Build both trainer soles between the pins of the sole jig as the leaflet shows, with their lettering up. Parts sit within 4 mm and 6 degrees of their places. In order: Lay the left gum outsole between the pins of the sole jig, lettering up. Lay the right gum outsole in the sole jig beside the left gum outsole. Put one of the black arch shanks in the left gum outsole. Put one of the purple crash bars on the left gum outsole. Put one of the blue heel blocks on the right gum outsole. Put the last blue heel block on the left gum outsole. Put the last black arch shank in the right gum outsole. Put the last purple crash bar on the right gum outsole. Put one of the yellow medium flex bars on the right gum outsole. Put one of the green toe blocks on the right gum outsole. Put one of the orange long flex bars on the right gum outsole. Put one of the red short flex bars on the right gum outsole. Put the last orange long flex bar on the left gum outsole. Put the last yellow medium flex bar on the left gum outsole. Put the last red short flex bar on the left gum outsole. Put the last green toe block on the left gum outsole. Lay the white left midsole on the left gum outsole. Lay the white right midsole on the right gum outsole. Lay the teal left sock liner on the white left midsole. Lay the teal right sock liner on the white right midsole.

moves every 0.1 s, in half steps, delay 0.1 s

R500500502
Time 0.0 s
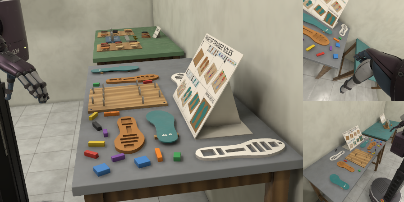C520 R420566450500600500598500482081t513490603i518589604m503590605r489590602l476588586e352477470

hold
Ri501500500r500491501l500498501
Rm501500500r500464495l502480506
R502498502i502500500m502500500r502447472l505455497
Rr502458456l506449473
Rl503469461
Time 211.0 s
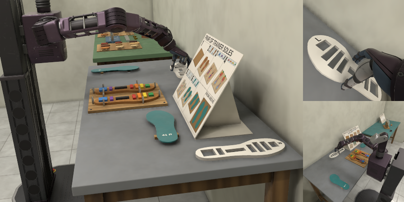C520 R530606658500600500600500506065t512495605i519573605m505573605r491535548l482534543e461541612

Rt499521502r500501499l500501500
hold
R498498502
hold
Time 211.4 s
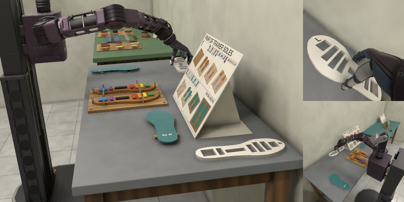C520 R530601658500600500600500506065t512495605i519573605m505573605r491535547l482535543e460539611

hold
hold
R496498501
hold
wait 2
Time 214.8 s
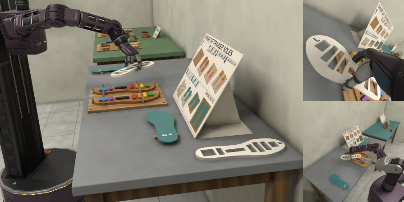C520 R472601645500600500573500432065t510495605i520573606m506573606r491536547l482535543e395537635

R472502441498566500500
R472506443498564500500
R474510446500560500500
R479518461500546500500
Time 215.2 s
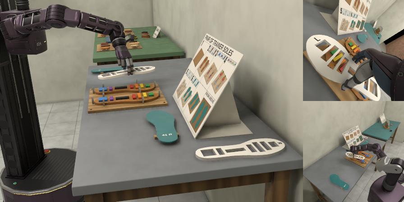C520 R467602632500600500532500405066t512495605i520573606m506572606r491536547l482535543e396537636

R487524478498528500500
R493516491498514500500
hold
hold
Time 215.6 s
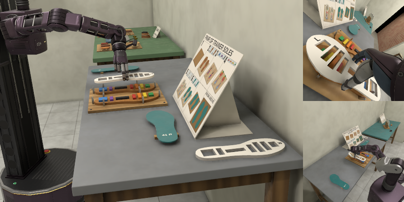C520 R465606627500600500513500401066t512494605i520573606m506572606r491536547l482535543e397542637

hold
hold
Rt502521503m499488498
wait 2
R499516494500502502500
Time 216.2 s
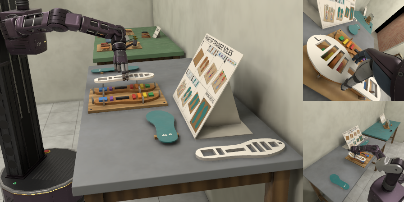C520 R465606627500600500514500401066t513494605i520573606m505572606r491536547l482535543e397542637

R498532488499502506500
R499532492499502504500
R500522500
R497518504t500521502m500489498e507508507
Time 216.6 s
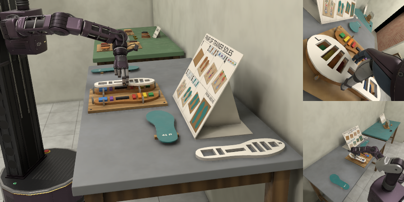C520 R465612625498600500512500401066t513494605i520573606m505572606r491536547l482535543e398546638

R497520504
R498518502
R498518502
R500510502
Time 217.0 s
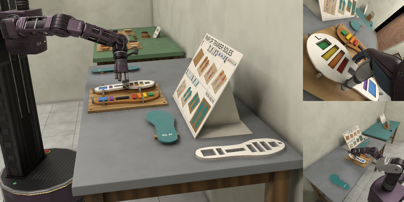C520 R464616625498600500513500401066t512494605i520573606m505572606r491536547l482535543e398548639

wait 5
Rt500510502i500495500m500494499
Rt500499500i500499500m500499500
Rt500498499i500502500m500502500
Rt500497499i500505500m500504500
Ri500512500m500514500r500500501l500500501
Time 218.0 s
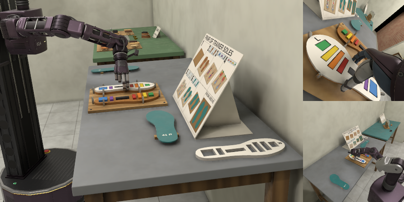C520 R464617625498600500512500401069t512492604i520573606m505573606r491536547l482535543e399549639

Ri500509500m500513500r500498505l500499503
Ri500507499r500499503l500499502
Rt501502501r500498505l501499504
R498494502r500499504l500500503
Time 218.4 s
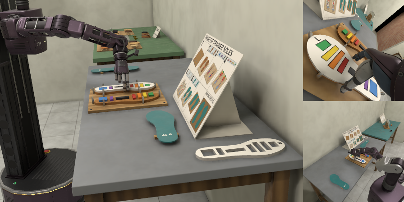C520 R465617625498600500512500401081t512490603i520585606m505587606r492535551l481534545e399549639

R498486502r500499504
R498472502i500501500l500500501
R498454502l500500501
R480446501500488500500
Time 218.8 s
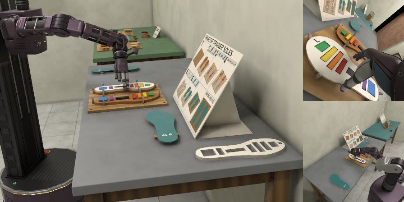C520 R464614625498600499512500401081t513492604i520587605m505587606r492534555l481534548e398547638

R448450498500472500500
R420458494500458500500l501499501e426428412
R398470493500446500500e405436405
R385482495500440502500e391458403
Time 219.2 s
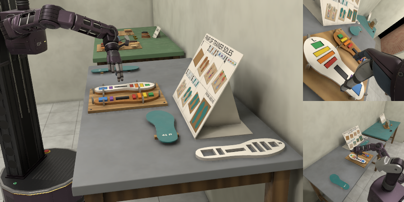C520 R455604624499600499530499405081t513492604i520587605m505587606r492534555l482534549e388535626

R383490495502438502500e382482408
R383496495502436502500e368514408
R383504497502436502500e355554412
R383508495502436502500e338586422
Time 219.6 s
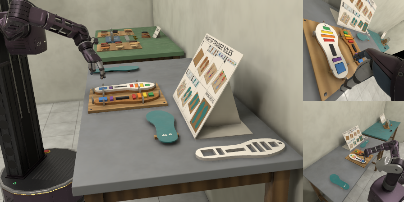C520 R431601623499600498569500427081t513492604i520587605m505587606r492534555l482533550e363530606

R385508495500438502500e330596445
R390510494500442500500e334592474
R406510496500450500500
R430506498500462500500
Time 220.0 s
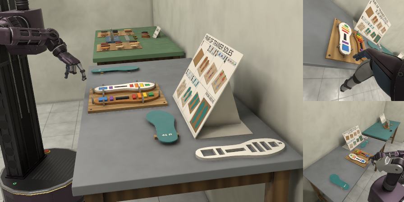C520 R406603622500600498594500466081t513492604i520587605m505587606r492534555l482533550e328549594

R464504499500480502500
R492502501500494502500
hold
hold
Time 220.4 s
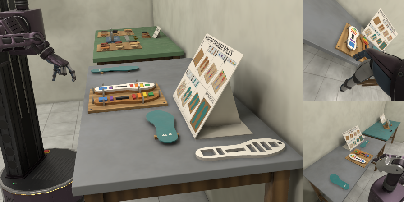C520 R397604622500600498599499483081t513492604i520587605m505587606r492534555l482533550e314556596

R500500500500500500500
hold
B501498500
B503495501
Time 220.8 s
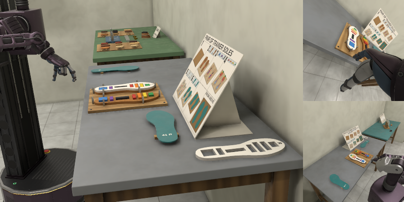C520 R397604621500600498599500483081t513492604i520587605m505587606r492534555l482533550e314556596

B505490503
B507485504
B509480505
B512476506
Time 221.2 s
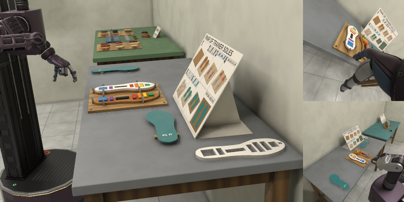C520 R399604618500600498599500484081t513492604i520587605m505587606r492534555l482533550e315557591

B514471508
B516467509
B517464509
B519460510
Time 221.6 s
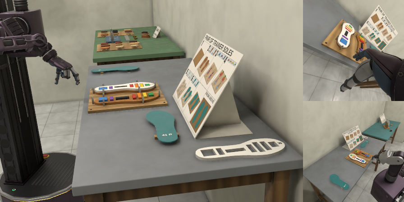C520 R404604606500600498599500486081t513492604i520587605m505587606r492534555l482533550e321557578

B521457512
B523453513
B525450513
B526447513
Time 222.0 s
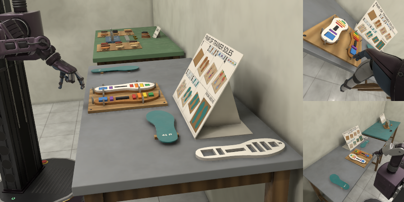C520 R413604589500600498599500489081t513492604i520587605m505587606r492534555l482533550e331556558

B528444514
B529442515
B529441516
B530439516
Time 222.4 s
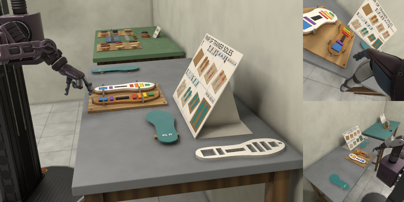C520 R425604567500600498600500493081t513492604i520587605m505587606r492534555l482533550e345556533

B531438516
B531438516
B531437517
B531436517
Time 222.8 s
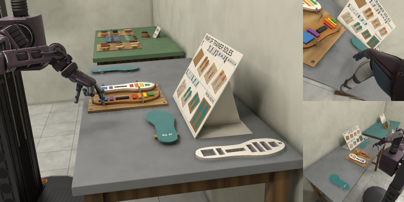C520 R440604543500600498600500498081t513492604i520587605m505587606r492534555l482533550e362556505

B531436517
B531437516
B531439516
B530440516
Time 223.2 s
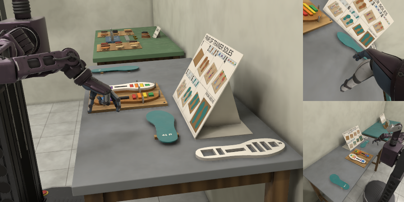C520 R457604519500600498600500503081t513492604i520587605m505587606r492534555l482533550e380556477

B529440516
B528442515
B527445514
B526448513
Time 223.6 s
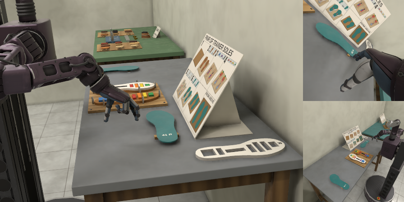C520 R473604498501600498600500508081t513492604i520587605m505587606r492534555l482533550e399556453

B525450513
B523454512
B520457511
B519460511
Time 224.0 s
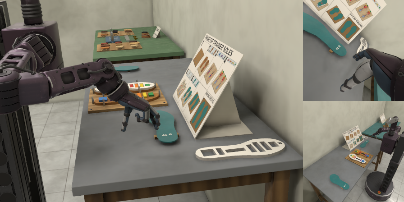C520 R488604481500600498599500512081t513492604i520587605m505587606r492534555l482533550e415556433

B517465510
B515469508
B513472507
B511477506
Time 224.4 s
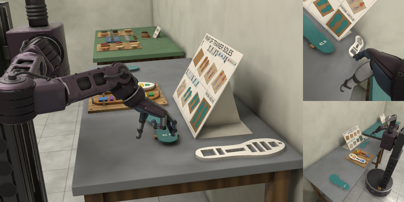C520 R499604469501600498599500515081t513492604i520587605m505587606r492534555l482533550e428556418

B509482505
B507486503
B505491502
B502496501
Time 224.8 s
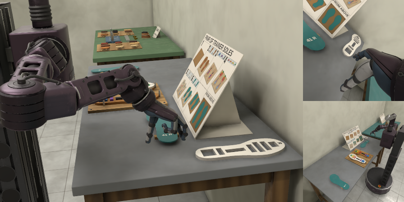C520 R505604463501600498599500516081t513492604i520587605m505587606r492534555l482533550e435556411

hold
hold
hold
hold
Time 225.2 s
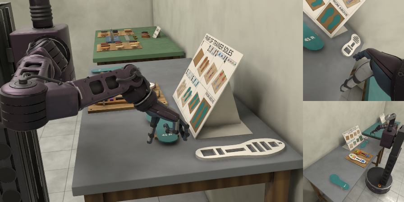C520 R505604462501600498599500517081t513492604i520587605m505587606r492534555l482533550e436556410

hold
hold
R519498507498486500500
R540496514496470499500
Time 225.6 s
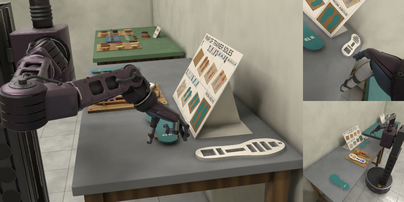C520 R505604462501600498599500517081t513492604i520587605m505587606r492534555l482533550e435556410

R568496522492454499500
R585494527490440497500
R597494528491430495500
R599496529493428493500
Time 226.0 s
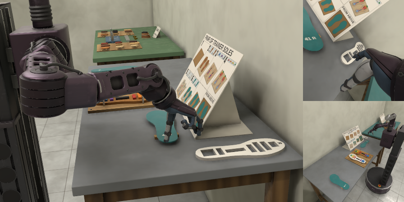C520 R518603465503600494588501547081t513492604i520587605m505587606r492534555l482533550e448550413

R599502529493430491500
R599506529494430489500
R597510528495430489500
R591514527495432489500
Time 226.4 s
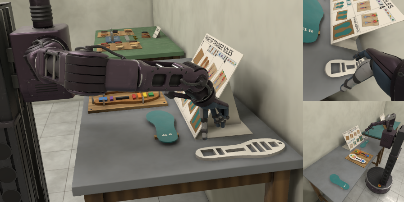C520 R540604471512599492553501585081t513492604i520587605m505587606r492534555l482533550e468545423

R572520521497446490500
R545522513499464492500
R521514505501482496500
hold
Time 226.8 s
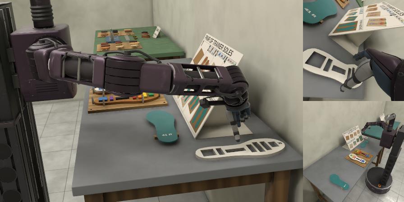C520 R556608476520598497515500599081t513492604i520587605m505587606r492534555l482533550e484552437

R498498500498500498500
R498498502
hold
hold
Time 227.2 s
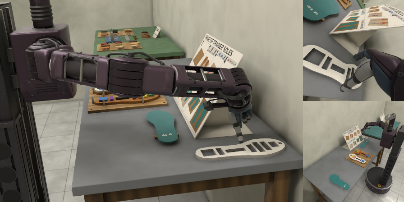C520 R557609476521598497513500599081t513492604i520587605m505587606r492534555l482533550e485553438

hold
R499512504
R501528506
R503546508500498500500
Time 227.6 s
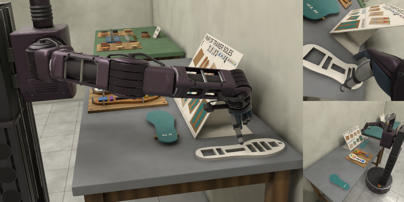C520 R557611476521598497513500599081t513492604i520587605m505587606r492534555l482533550e485553439

R503554508
R501548504
R500534502
R498518502
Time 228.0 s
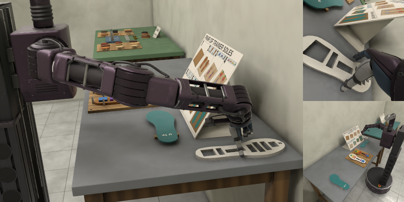C520 R558621477520598497512500599081t513492604i520587605m505587606r492534555l482533550e487559442

hold
hold
Rt500506500i500495500m500496499
Ri500495501m500496500
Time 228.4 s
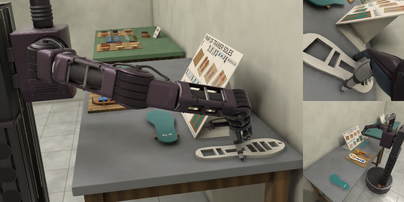C520 R558623477521598497512500599081t513492604i520587605m505587606r492534555l482533550e487561442

Rt500505500i500497500m500495500
Rt500505500i500500499m500495500
Rt499506500i500501499m500495500
Rt499506500i500501499m500495500
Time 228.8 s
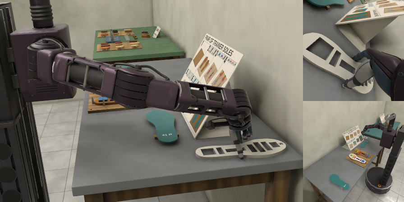C520 R558622477521598498512500599070t513499604i519581607m505581605r492534555l482533550e487561442

Rt500505501i500504499m500497500
Rt501513501i500499500m500493500r500500498l500500498
Rt501521500i500494501m500489500
Rt501521499i500492501m500488499r500500497l501500498
Rm500487499l501500498
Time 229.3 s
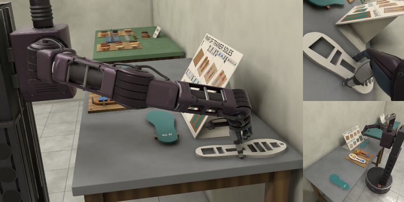C520 R558622477521598498512500599066t513503605i519581607m505581605r492534554l482533548e487561442

Rt500521499r500500498
Rr500500498l500500498
Rr500500498l500500498
hold
R498496502r500500498l500501498
R498474502e501480496
R498446502e494466489
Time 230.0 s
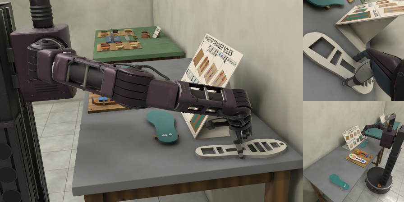C520 R558622477521598498512500599065t513503605i519580607m505581605r492533550l482533545e487561442

R487414506500506500500r500501499l500501499e484448473
R468398512500514500500e470436459
R439412519498528500500
R409442529498540500500
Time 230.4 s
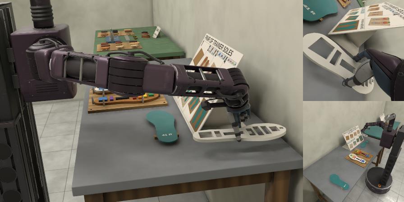C520 R555606478520598496517500598065t513502605i519579607m506581605r492534548l482535543e483550437

R392460537500548500500t501521499i500496501r500501499
R387470542502550502500
R384472544504550503500e449492464
R381470543502554502500e460500472
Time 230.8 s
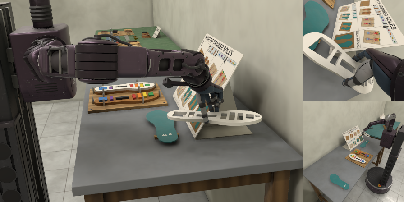C520 R535597484518598489548501588065t513503605i519580607m506581605r492535548l482535543e469540425

R386470550502540500500i500495501r499501499e481494489
R392476565500514500500e504486503
R410486574500480500500e518482517
R434498579500448502500
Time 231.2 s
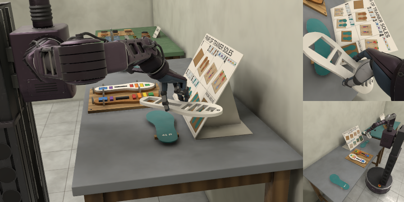C520 R510591495516598486569499572065t513503605i520580607m506581605r491536547l482535543e464538422

R450502580500430502500
R456504581500424502500
R456504581500424502500
R458504581500424502500e551476554
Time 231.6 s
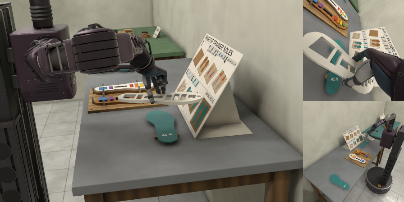C520 R498590512521598494531500595065t513503605i520580607m506581605r491536547l482535543e471535428

R457506591500432502500e562476576
R452510606500446500500e571478595
R451516618502470500500
R452518622502496500500
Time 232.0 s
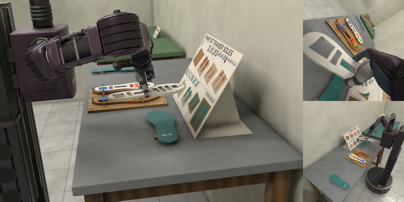C520 R489592531521598503483501599065t513503605i520580607m506581605r491536547l482535543e484530444

R452520624502512500500
R453522627502518500500
R455522627502520500500
R456522625502520500500
